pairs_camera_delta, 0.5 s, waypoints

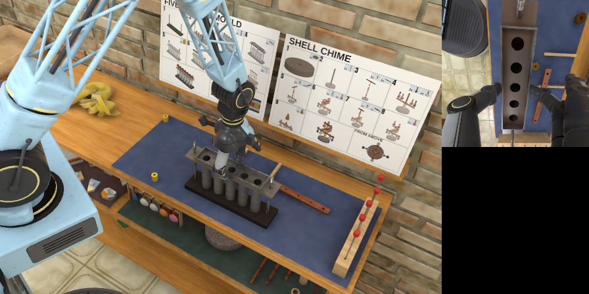R 31 55 1251, 0 70 71, 53 -60 59, 50, tips 0 -38 176, 30 105 172, 0 35 178, -30 108 170. Camera 1078, 1 -72 -70

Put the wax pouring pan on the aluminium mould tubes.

position x=-1 y=-7 z=-5 rotation rx=+0.0 ry=+0.1 rz=+0.0 grip=+5 thumb thumb_x=+0 thumb_y=-3 thumb_z=+0 index index_x=+0 index_y=+0 index_z=+0 middle middle_x=+0 middle_y=+2 middle_z=+0 ring ring_x=+0 ring_y=+0 ring_z=+0
